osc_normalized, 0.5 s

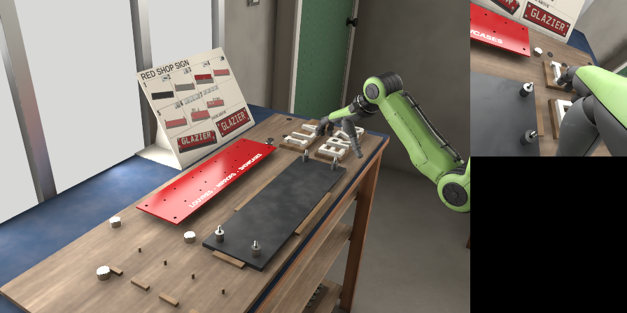R 559 -187 94, 0 0 -100, 99 -11 0, 96, tips 13 -32 111, 21 127 109, 5 125 112, -14 113 113. Base. Camera -103 639 579, 72 -52 -45, -58 -81 1

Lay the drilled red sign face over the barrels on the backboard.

[0.000, 0.000, 0.000, 0.000, 0.000, 0.000, -1.00, 0.015, -0.001, -0.009, 0.000, 0.000, 0.000, -0.006, 0.014, -0.008, 0.022, 0.032, -0.024, 0.000, 0.000, 0.031]
